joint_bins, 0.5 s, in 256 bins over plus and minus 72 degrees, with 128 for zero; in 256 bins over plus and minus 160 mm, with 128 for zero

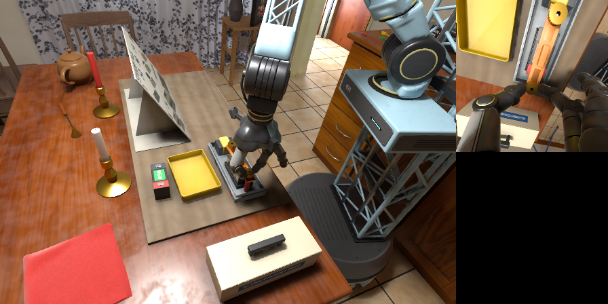R joints 14 40 50 122 -49 41 -142, 548 240 110, 0 0 -100, -85 -52 0, 20, tips 0 -23 175, 30 95 176, 0 21 178, -30 102 174. Torso joints 470. Camera 681 741 648, -10 -72 -68, -100 7 7

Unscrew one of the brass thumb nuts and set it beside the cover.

122 123 129 130 134 128 142 9 128 128 128 128 128 128 128 128 128 128 128 128 128
